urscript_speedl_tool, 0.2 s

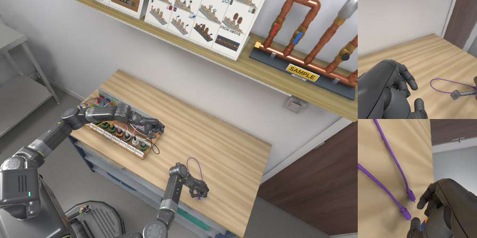R 233 1150 274, 17 81 -57, 98 -5 21, 8, tips 18 31 106, 18 63 108, 6 43 74, -10 40 66, -21 39 59. L -9 953 523, 43 73 -53, -78 0 -63, 7, tips 17 -31 106, 18 -63 108, 6 -43 74, -10 -40 66, -21 -39 59. Base. Camera 2035, 9 83 56, 99 -10 0

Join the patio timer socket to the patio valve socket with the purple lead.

speedl(in_tool([0.023, 0.000, 0.025, 0.00, 0.00, 0.00]), a=5) # right
rq_move(234) # right
set_thumb([0.000, 0.000, 0.000]) # right
set_index([0.000, 0.000, 0.000]) # right
set_middle([0.000, 0.000, 0.000]) # right
set_ring([0.000, 0.000, 0.000]) # right
set_little([0.000, 0.000, 0.000]) # right
speedl(in_tool([0.000, 0.000, 0.000, 0.00, 0.00, 0.00]), a=5) # left
rq_move(235) # left
set_thumb([0.000, 0.000, 0.000]) # left
set_index([0.000, 0.000, 0.000]) # left
set_middle([0.000, 0.000, 0.000]) # left
set_ring([0.000, 0.000, 0.000]) # left
set_little([0.000, 0.000, 0.000]) # left
set_base([0.000, 0.000, 0.00])
